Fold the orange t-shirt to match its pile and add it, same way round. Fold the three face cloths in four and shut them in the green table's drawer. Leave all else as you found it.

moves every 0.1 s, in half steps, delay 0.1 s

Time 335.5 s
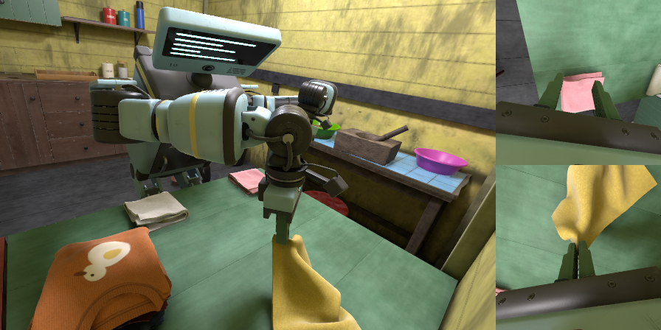C524 R527576341514599499465504406004e445530360 L545572431479595478413471460046e584536512

R496468512500504496500 L513488487489522504497
R496468512500504496500 L512488486489522504500
R495468511500504496500 L511490487489522504500
R496468512500504496500 L511492487486518502500
R496468512502506496500 L509492487482516500500
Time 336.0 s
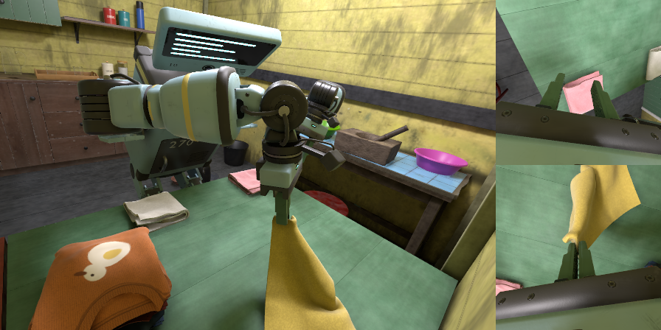C524 R526568343517598499462505408004e442527360 L548570427471592474408466481043e585538513

R496468512502506496500 L509490487480516499500
R495468511502504496500 L509490487480518499500
R494468513502504496500 L509490487482518500500
R496468513502506496500e490480502 L509492487482516500500
R496468512504506497500e491478504 L509492487480516499500
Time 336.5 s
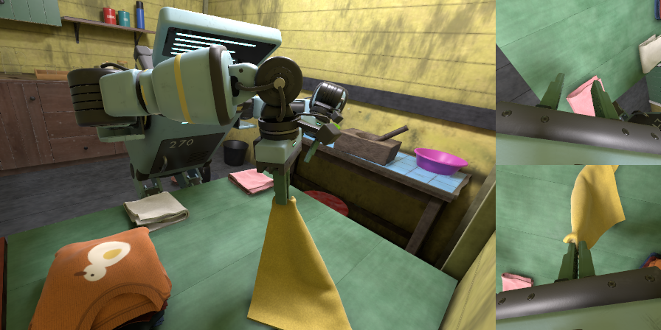C524 R525559347521598499458508410004e439523359 L550567424466587463406465502043e585541515

R496470512504504497500 L511492487481516497500
R494470513502506496500 L509492487482516500500
R496468513502506496500 L509492487482516500500
R496468513504506497500 L508492488480516499500
R495470515 L508492488480518499500
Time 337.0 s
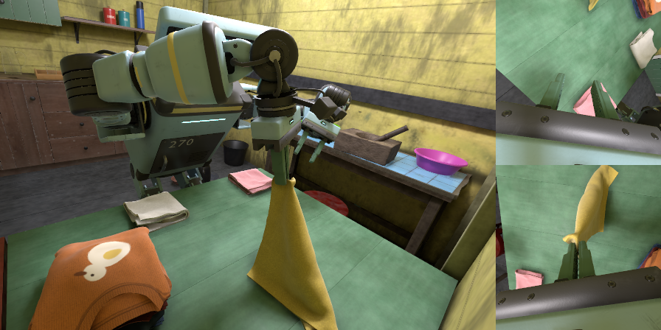C524 R523549351524597500453512412004e437518360 L553565420460579453408468525043e585545518

R495470515501504498500 L509492487482518500500
R496468513502506496500 L509492487482516500500
R494470513502506496500 L508492488480516499500
R493470514504506497500 L507494490480516499500e500508504
R495468515504506497500 L508494488480516499500e500506500
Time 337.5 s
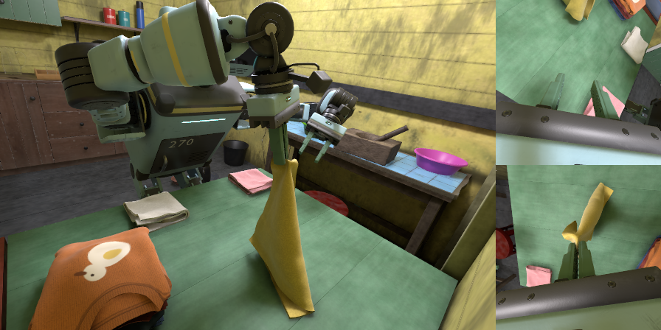C524 R522541354527596501450515415004e435515361 L555563416452570447414475545043e585548519

R495470515502506496500 L508492488481516497497
R495470515502504496500 L506494487482518500500
R493470514504504497500 L505496489482518500500
R495470515504506497500e492480507 L507496490480516499500
R495470515502506496500 L507494490480516499500
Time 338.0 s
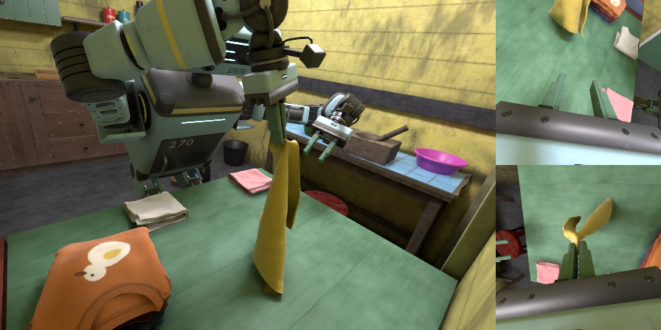C524 R520533359529596502446518418004e433510362 L557561413444561444422486562040e585552517

R494470517501506498500 L507496490482516500500
R493470514503506499500 L505496489482516500500
R493472514502504496500 L505498489483516498500
R496476513502504496500 L506498492485514499500
R497482510 L503498495488510501500
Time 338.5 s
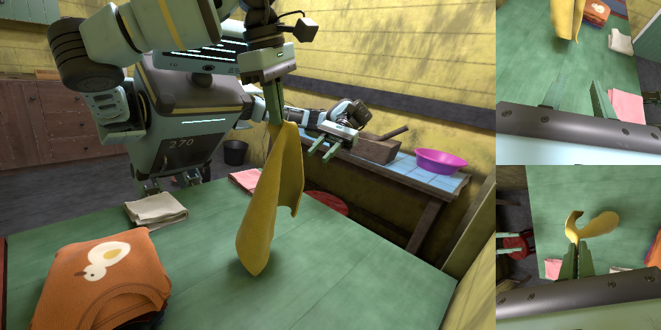C524 R519525362532595502443520420004e432507364 L559560411437553443432497573040e585555515

R499488506501502498500 L502498496491506500500
R498494504 L501500498
hold
hold
hold
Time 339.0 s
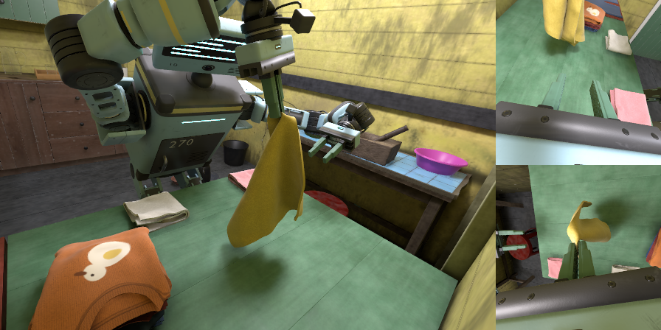C524 R518523364533594502442521421004e431506364 L559560410434550443435500576040e585557514

hold
hold
hold
hold
hold
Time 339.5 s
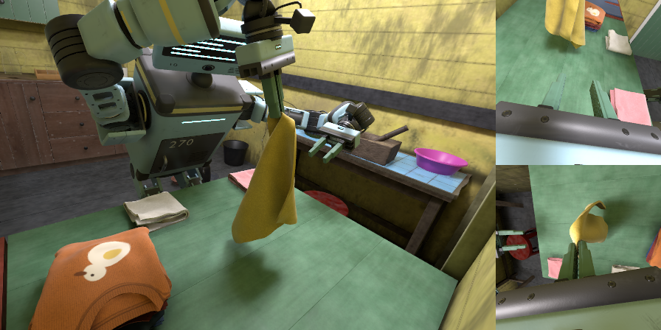C524 R518523364533594502442521421004e431506364 L559560410434550443435500576040e585557514

hold
hold
hold
hold
hold
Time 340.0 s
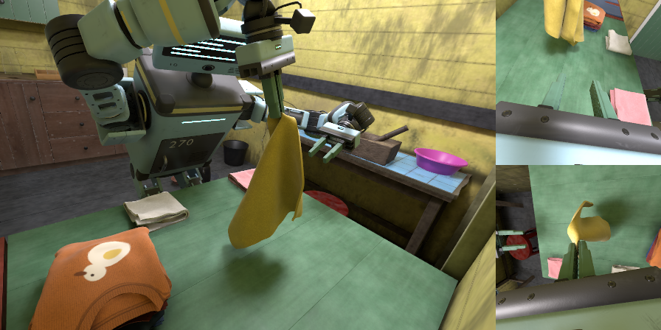C524 R518523364533594502442521421004e431506364 L559560410434550443435500576040e585557514

hold
hold
hold
hold
hold
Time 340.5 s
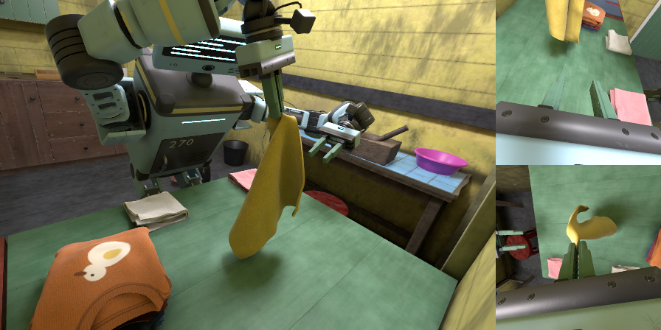C524 R518523364533594502442521421004e431506364 L559560410434550443435500576040e585557514

hold
hold
hold
hold
hold
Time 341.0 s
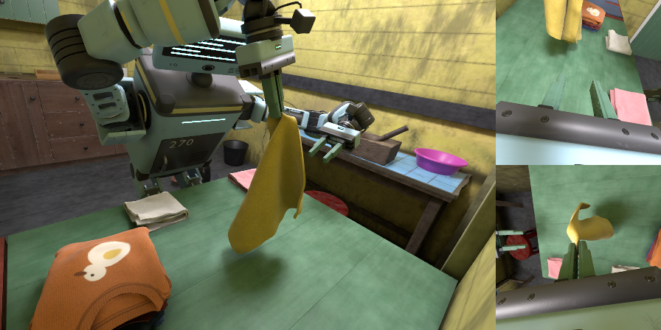C524 R518523364533594502442521421004e431506364 L559560410434550443435500576040e585557514

hold
hold
hold
hold
hold
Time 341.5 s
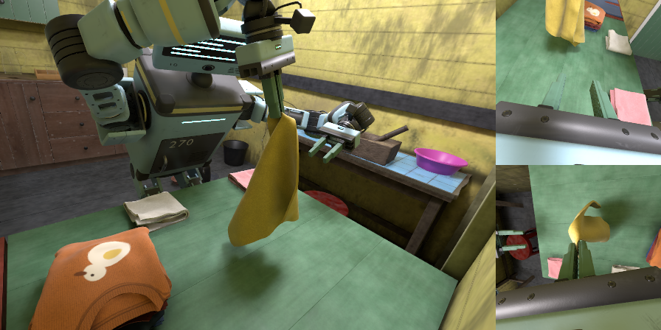C524 R518523364533594502442521421004e431506364 L559560410434550443435500576040e585557514

hold
hold
hold
hold
hold
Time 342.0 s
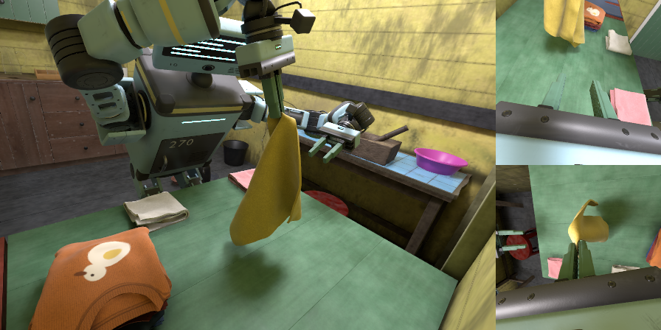C524 R518523364533594502442521421004e431506364 L559560410434550443435500576040e585557514

hold
hold
hold
hold
hold
